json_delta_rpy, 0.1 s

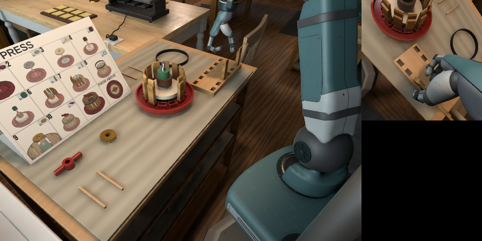R 518 -133 170, -52 -30 -80, 69 40 -60, 24, tips 16 40 124, 23 78 95, 4 80 100. Base. Camera -62 453 572, 61 -40 -68, -54 -84 0

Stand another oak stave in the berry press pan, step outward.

{"arm": {"position": {"x": 0.5, "y": -2.4, "z": -18.8}, "rotation": {"roll": 0.1, "pitch": 0.1, "yaw": -0.8}}}
